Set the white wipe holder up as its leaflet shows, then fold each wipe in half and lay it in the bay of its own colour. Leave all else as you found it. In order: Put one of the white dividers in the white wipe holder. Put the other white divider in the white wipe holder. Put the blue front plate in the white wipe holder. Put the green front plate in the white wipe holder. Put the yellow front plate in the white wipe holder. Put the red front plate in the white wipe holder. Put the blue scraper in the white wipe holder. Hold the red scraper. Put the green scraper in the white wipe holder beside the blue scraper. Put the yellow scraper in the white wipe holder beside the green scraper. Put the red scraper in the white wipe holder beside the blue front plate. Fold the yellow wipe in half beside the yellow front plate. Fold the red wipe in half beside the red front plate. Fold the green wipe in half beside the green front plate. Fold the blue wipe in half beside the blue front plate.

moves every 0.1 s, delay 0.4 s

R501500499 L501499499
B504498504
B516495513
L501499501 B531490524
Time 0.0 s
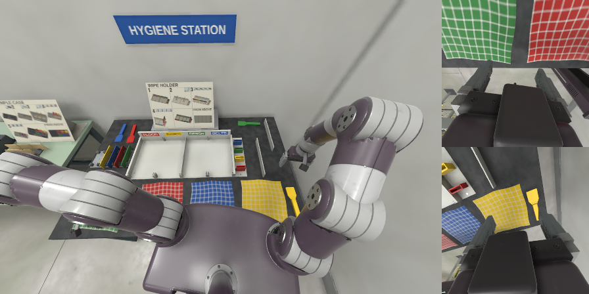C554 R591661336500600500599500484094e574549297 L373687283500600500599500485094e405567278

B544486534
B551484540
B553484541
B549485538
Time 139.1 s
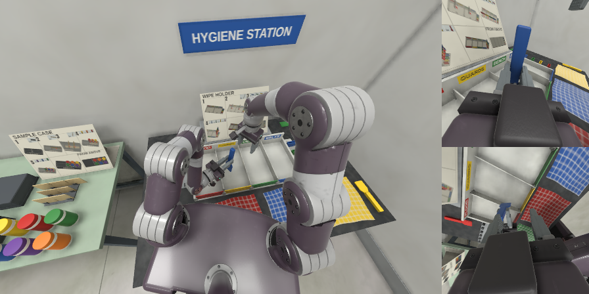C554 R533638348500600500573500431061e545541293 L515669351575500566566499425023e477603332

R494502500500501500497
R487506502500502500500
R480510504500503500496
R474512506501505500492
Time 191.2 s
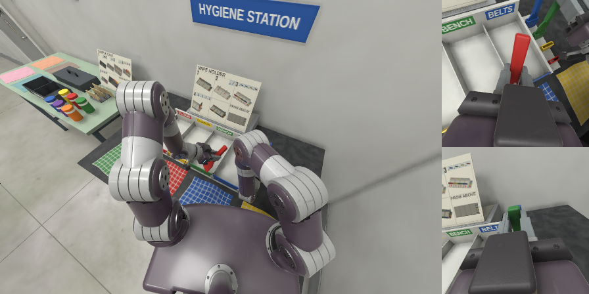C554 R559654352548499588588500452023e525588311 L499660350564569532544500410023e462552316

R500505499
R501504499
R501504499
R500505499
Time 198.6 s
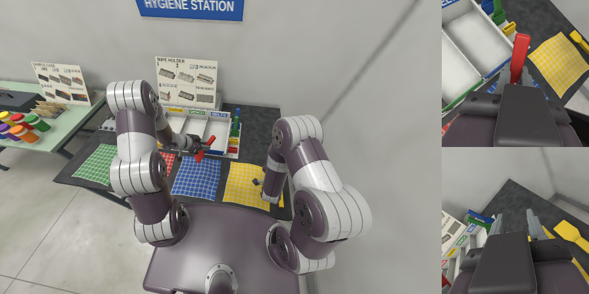C554 R572654344538536585572547448048e548566305 L483660366561569539554499416023e453554320

R508504496498507514500 L487499513501497500500
R508505494497508514500 L489499512501497500500
R508504493497508515500 L491499509
R507504492497509515500 L493499507500498501500
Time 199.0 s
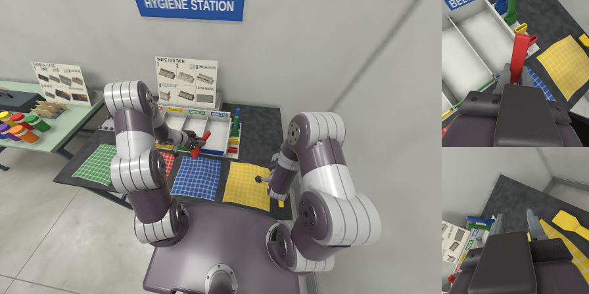C554 R576656343536547581556558441048e555561302 L477660373559570542558500419023e449556322

R507504491497510515500 L495499505
R507505490497511515500 L497499503500499500500
R507505490497511515500
R506505489496512514500
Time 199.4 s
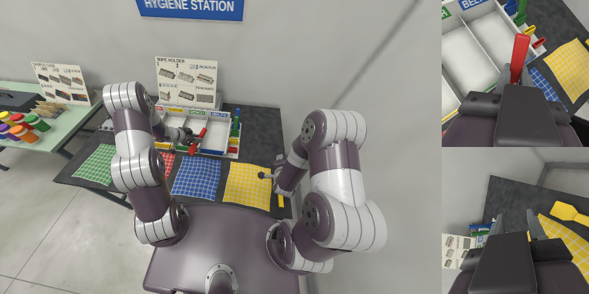C554 R579658341534556576539565435048e560557299 L472660378557569544561500421023e447558323

R506505488496512514500
R505505487497513514500
R505504487497514514500
R504504487496514513500
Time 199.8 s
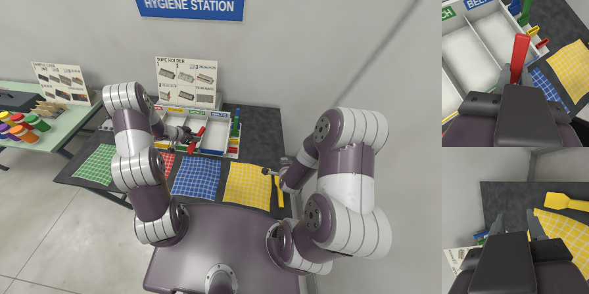C554 R582660338531567568511568428048e564553295 L470660380556570545562500422023e446558323

R504505487496514513500e504496491
R504505487497514512500e505497492
R503505487497514512500e504498494
R502505488496514511500e504497497
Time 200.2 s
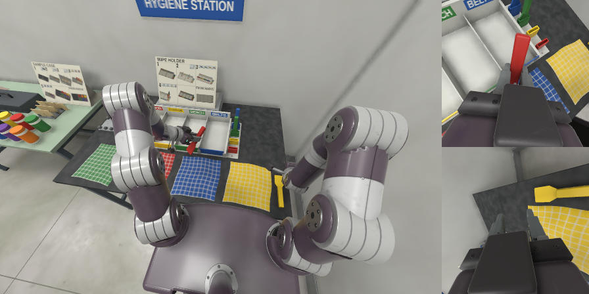C554 R584663333528576559483564425048e566550292 L470660380556570545562500422023e446558323

R502505489496514510500e504498499
R501505489497514510500e504499499
R501505489497515510500e504499499
R501505489496515509500e503500500
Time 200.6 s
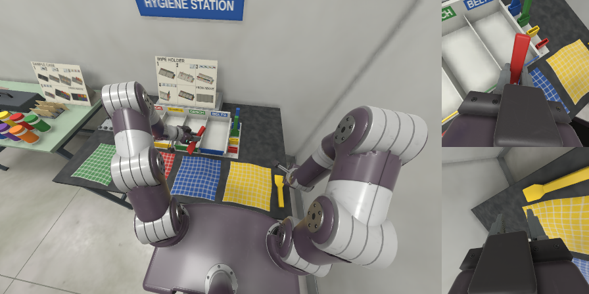C554 R586664328525583551460556428048e568548289 L470660380556570545562500422023e447558323

R501505490496516509500e503500501
R500505490497516509500
R500505490497516509500
R500506490496516508500
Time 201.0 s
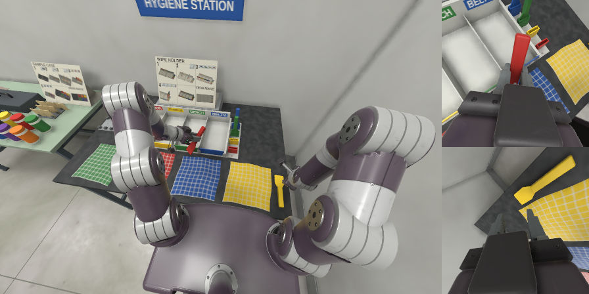C554 R586667323520589541435543438048e570548288 L470660380556570545562500422023e447558323

R500506490496517508500
R500506490497517507500
R500505490497516506500
R500505489496515506500
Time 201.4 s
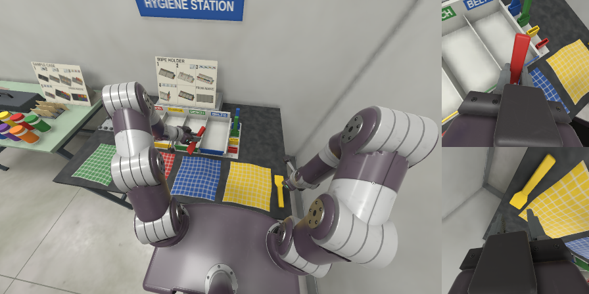C554 R586670320517593533419532451048e571548289 L470660380556570545562500422023e446558323

R500505490496514506500
R499505491496513505500
R499505492497512505500
R499505492497510504500e505503505
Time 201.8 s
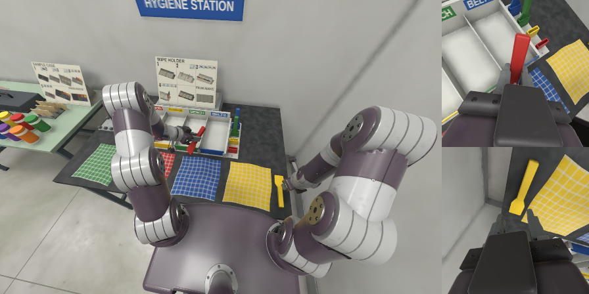C554 R586672316514596525406520471048e573549290 L470660380556570545562500422023e446558323

R499504492497508503500e504503505
R499504493497507503500e503503505
R499504493497506503500e503503503
R499503493497506502500e503503503
